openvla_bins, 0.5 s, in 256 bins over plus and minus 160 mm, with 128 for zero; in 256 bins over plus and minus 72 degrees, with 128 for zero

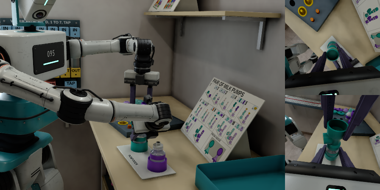R -10 168 1226, -28 41 87, 94 -5 33, 53. L -8 70 1207, -4 97 24, 97 9 -22, 51. Base. Camera 529, 3 -97 -25

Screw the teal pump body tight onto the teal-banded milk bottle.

128 128 128 128 128 128 86 128 129 128 126 167 137 81 128 128 128
